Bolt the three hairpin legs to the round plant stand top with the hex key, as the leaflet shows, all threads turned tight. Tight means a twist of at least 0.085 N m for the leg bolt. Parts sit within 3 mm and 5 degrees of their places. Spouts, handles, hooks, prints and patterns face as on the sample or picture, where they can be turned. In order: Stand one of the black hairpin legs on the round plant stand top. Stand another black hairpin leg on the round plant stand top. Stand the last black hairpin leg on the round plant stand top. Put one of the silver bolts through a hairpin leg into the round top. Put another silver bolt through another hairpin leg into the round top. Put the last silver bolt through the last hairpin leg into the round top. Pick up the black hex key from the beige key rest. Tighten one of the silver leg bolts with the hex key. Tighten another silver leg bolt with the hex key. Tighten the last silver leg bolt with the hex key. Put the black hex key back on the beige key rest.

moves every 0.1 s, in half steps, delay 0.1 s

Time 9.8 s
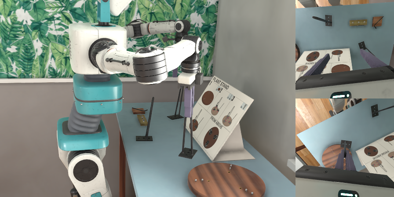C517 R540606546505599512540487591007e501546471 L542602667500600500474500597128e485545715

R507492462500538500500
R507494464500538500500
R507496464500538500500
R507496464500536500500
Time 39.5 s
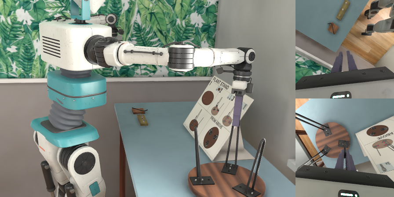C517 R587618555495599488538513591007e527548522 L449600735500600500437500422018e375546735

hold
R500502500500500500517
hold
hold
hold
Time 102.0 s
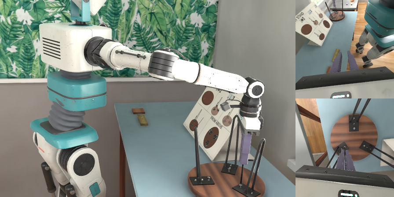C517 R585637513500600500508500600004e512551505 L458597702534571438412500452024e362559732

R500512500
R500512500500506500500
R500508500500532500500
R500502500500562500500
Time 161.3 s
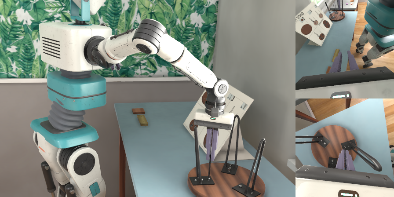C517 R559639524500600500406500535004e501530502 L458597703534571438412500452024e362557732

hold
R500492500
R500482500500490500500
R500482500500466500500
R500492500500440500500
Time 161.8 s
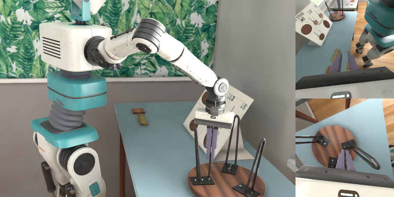C517 R559638524500600500406500533004e500529501 L459597702534571438412500452024e362557732

R500498500500416500500
R502500500500398500500
R502500500500392500500
R500502500500390500500e496516492
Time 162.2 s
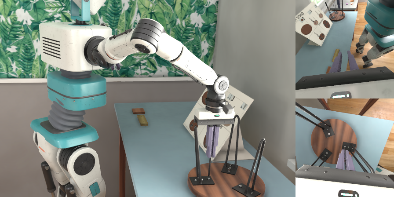C517 R559636524500600500404500473004e499529501 L458597702534571438412500452024e362557732

R500502500500390500500
R500500500500390500500
R500500500500390500500
R500500502500390500500
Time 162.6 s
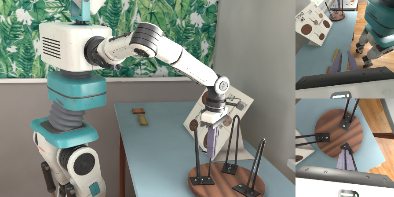C517 R559637524500600500455500411004e499532499 L458597702534571438412500452024e362557732

R500500500500390500500
R500500500500390500500
R500500500500390500500e496512494
R500502500500388500500
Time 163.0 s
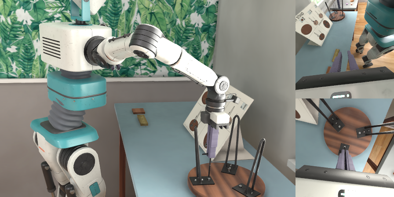C517 R559637524500600500536500407004e498533499 L458597702534571438412500452024e362557732

R500500502500388500500
R498500500500390500500
R498500500500390500500
R500500500500390500500
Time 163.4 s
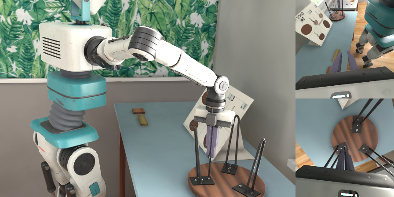C517 R559637524500600500589500455004e498534498 L458597702534571438412500452024e362557732

R500500500500390500500
R500502500500390500500e498512496
R500500500500390500500
R500500500500390500500
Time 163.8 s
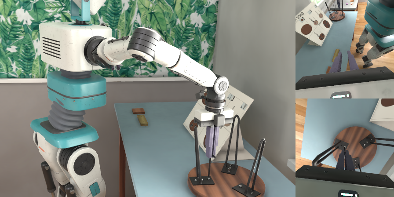C517 R559637524500600500593500536004e497535497 L458597702534571438412500452024e362557732

R500500498498390500500
R500500498498390500500
R500502500500390502500
R500502500500398502500e498510496
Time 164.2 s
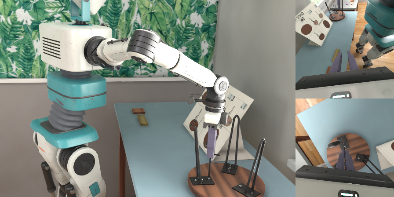C517 R559637524500600500526500597004e497536497 L458597702534571438412500452024e362557732

R500500500500436500500
hold
R498500500500496500500
R500500500
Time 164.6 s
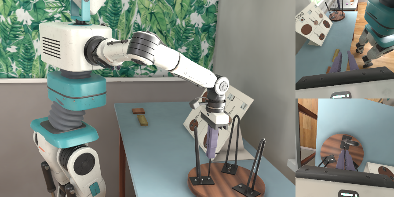C517 R559637524500600500477500597004e497538497 L458597702534571438412500452024e362557732

hold
hold
hold
R500504500
R500508500
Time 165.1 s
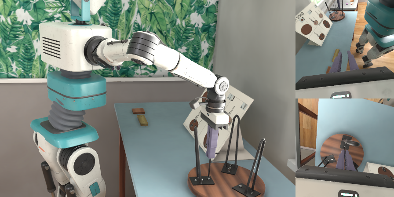C517 R559637524500600500476500597004e497538497 L458597702534571438412500452024e362557732

R500510500
R500510500500506500500
R500508500500532500500
R500504500500562500500
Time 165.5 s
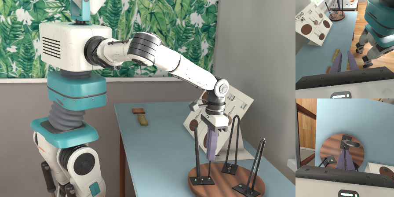C517 R559639524500600500481500598004e497538497 L458597702534571438412500452024e362557732

R500502500500586500500
R500502500500602500500
R500502500500610500500
R500502500500610500500e500502500
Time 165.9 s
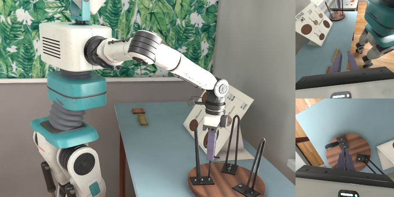C517 R559639524500600500538500593004e498537497 L458597702534571438412500452024e362557732

R500502500500610500500
R500502500500610500500
R500502500500610500500
R500502500500612500500
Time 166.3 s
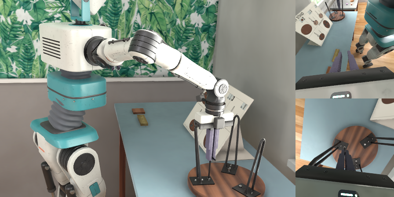C517 R559639524500600500597500524004e498536498 L458597702534571438412500452024e362557732

R502502500500612500500
R502502498500610500500e504500502
R500502498500610500500
R500502500500610500500
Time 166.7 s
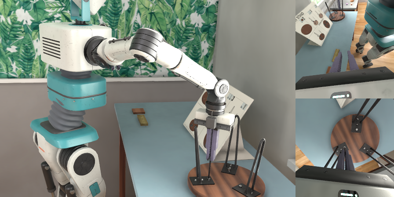C517 R559639524500600500588500452004e499536498 L458597703534571438412500452024e362557732

R500502500500610500500
R500502500500610500500e500500500
R500502498500610500500
R500502498500610500500
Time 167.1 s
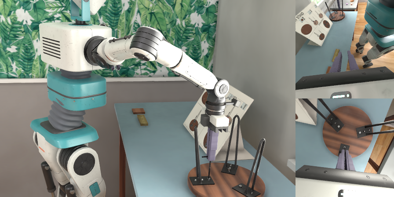C517 R559639524500600500513500401004e499535499 L458597702534571438412500452024e362557732

R500502500500610500500
R500502500500610500500
R500502500500610500500
R500502500500610500500e502498502
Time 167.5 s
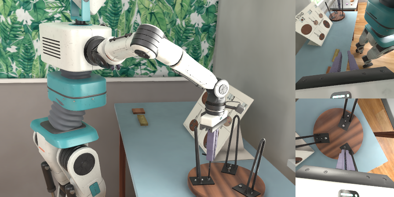C517 R559640524500600501435500424004e499533500 L458597702534571438412500452024e362557732

R500502500500610500500
R500502500500610500500
R500502500500610500500
R500502500500604502500
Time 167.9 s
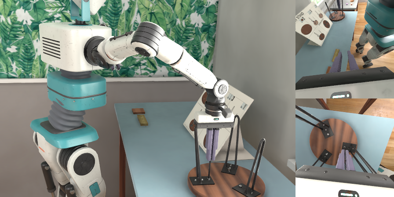C517 R559640524500600500400500497004e500531500 L458597702534571438412500452024e362557732

R500502500500564502500
R500502500500522500500
hold
R500502498500500500500
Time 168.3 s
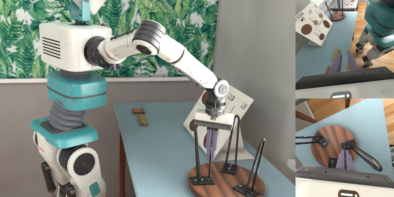C517 R559640524500600500406500535004e501530501 L458597702534571438412500452024e362557732

hold
R500492500500498500500
R500482500498490500500
R500482500500468500500e492502494
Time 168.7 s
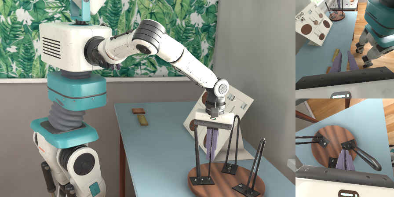C517 R559638524500600500406500534004e500530501 L458597702534571438412500452024e362557732

R500492500500442500500
R502498500500416500500
R502500500500398500500
R502500500500390500500
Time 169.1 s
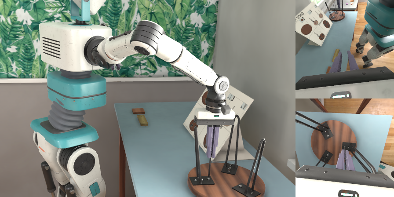C517 R559637524500600500401500484004e499530500 L458597702534571438412500452024e362557732

R500500500500390500500
R500502500500390500500e496512494
R500502500500390500500
R500500500500390500500
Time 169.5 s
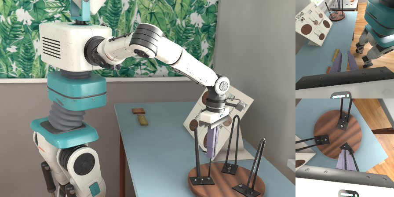C517 R559637524500600500446500416004e499532499 L458597702534571438412500452024e362557732

R500500500500390500500
R500500502500390500500
R500500502500390500500
R500500500500390500500e498510496
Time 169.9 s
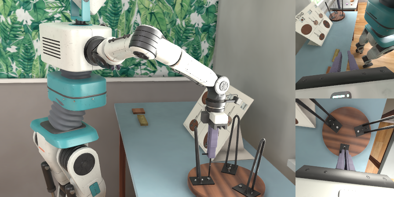C517 R559637524500600500526500403004e498533499 L458597702534571438412500452024e362557732

R500500500500390500500
R500500500500390500500
R498502500500388500500
R500500500500388500500
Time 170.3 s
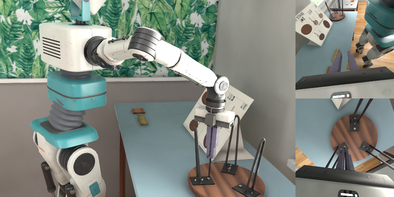C517 R559637524500600500589500455004e498535498 L458597702534571438412500452024e362557732

R500500500500390502500e498512496
R500500500500390502500
R500500500500390500500
R500500500500390500500
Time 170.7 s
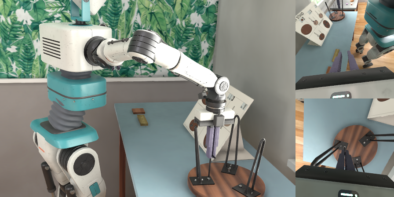C517 R559637524500600500596500526004e497536497 L458597702534571438412500452024e362557732

R500500500500390500500
R500502500500390500500
R500500498500390500500e496506496
R498500500500390500500
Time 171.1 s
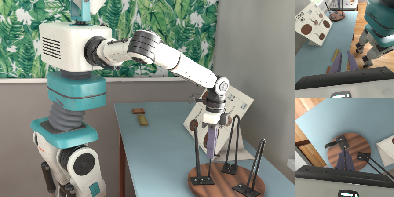C517 R559637524500600500536500593004e497537497 L458597702534571438412500452024e362557732

R500500500500398500500
R500500500500436500500
R500500500500478500500
hold
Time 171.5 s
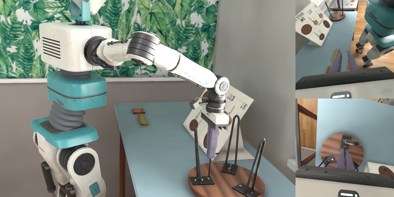C517 R559637524500600500477500597004e497538497 L458597702534571438412500452024e362557732

R500500500500500500500
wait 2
R500504500
R500510500
R500512498
R500510498500504500500
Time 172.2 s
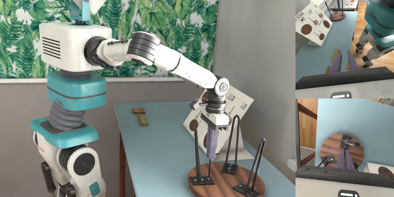C517 R559638524500600500477500597004e497538497 L458597702534571438412500452024e362557732

R500506500500522500500
R500504500498546500500
R500502500498574500500e500500500
R500502500500594500500
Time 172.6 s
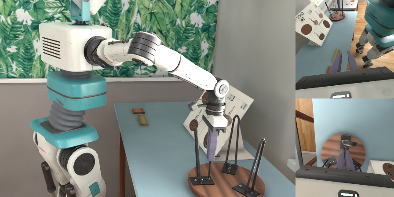C517 R559640524500600500494500600004e498538497 L458597703534571438412500452024e362557732

R500502500500602500500
R500502500500604500500
R500502500500604500500e500500500
R500502500500604500500
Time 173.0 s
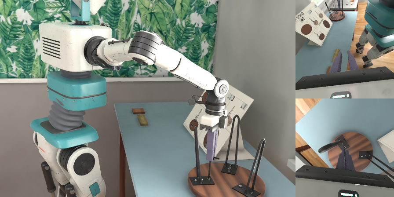C517 R559640524500600500564500577004e498537498 L458597703534571438412500452024e362557732

R500502500500606500500
R500502500500606500500
R502502500500604500500
R502502500500604500500e502502500
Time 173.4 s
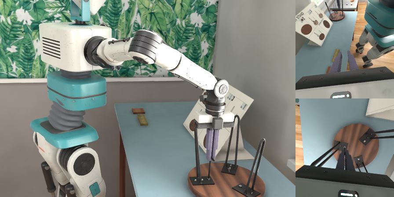C517 R559640524500600500598500518004e498536498 L458597702534571438412500452024e362557732

R502502500500604500500
R500502498500604500500
R500502498500604500500
R500502500500604500500
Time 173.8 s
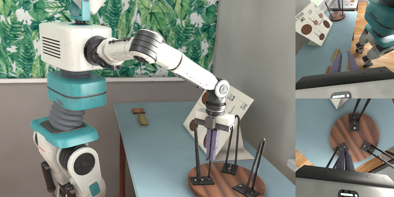C517 R559640524500600500582500443004e499536498 L458597702534571438412500452024e362557732

R500502500500604500500
R500502500500604500500e500500500
R500504498500606500500
R500504498500606500500
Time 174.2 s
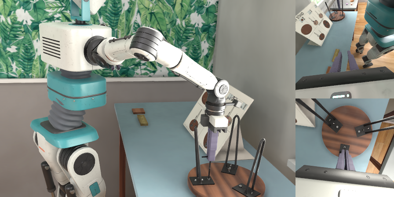C517 R559640524500600500507500400004e499535499 L458597702534571438412500452024e362557732

R500504498498604500500
R500504500498598500500
R500504498500570500500
R500502498500538500500
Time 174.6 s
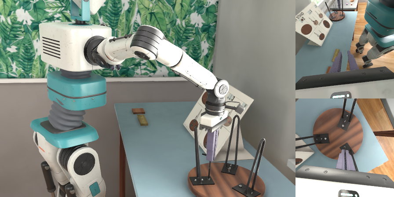C517 R559640524500600500442500419004e499534499 L458597703534571438412500452024e362557732

R500502500500518500500
R500502500498508500500
hold
R500502498500502500500
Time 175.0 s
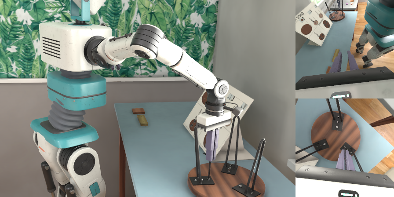C517 R559640524500600500422500438004e500533500 L458597702534571438412500452024e362557732

hold
hold
hold
R500502500498532500500
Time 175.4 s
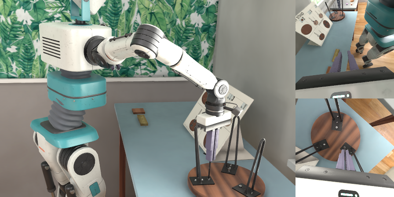C517 R559640524500600501421500439004e499533500 L458597702534571438412500452024e362557732

R500502500500564500500e502504500
R500502498500576500500
R500502500500574500500
R500502500500554500500
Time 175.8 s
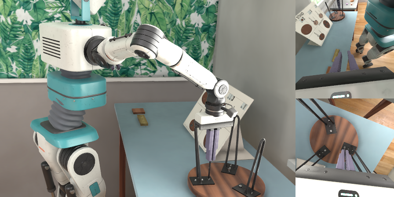C517 R559640524500600500404500473004e499533500 L458597702534571438412500452024e362557732

R500502500500534502500
R500502500500518502500
R500502500500510500500
R500502500500506500500
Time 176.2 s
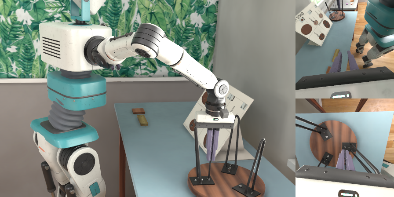C517 R559640524500600500400500501004e500532500 L458597702534571438412500452024e362557732

hold
hold
R500502500500494500500
R500500500500486500500
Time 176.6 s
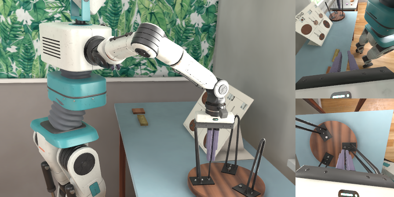C517 R559640524500600500400500502004e500532500 L458597702534571438412500452024e362557732

R500490500500486500500
R502478500500490500500
R510464508500486500500
R522460518500478500500
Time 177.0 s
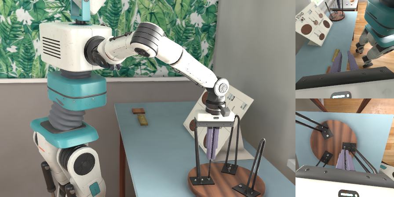C517 R559638524500600500400500494004e499531500 L458597702534571438412500452024e362557732

R537472527500470500500
R547490535500466500500
R553500539498464500500
R555504541498464500500
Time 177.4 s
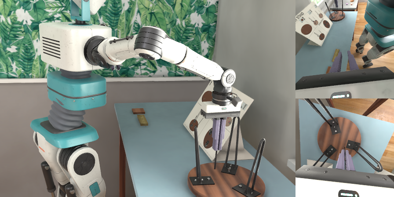C517 R566632529500600501404500473004e503535501 L458597702534571438412500452024e362557732

R555508541500464500500
R553510539500466500500
R543510533500472498500
R528510523500476498500
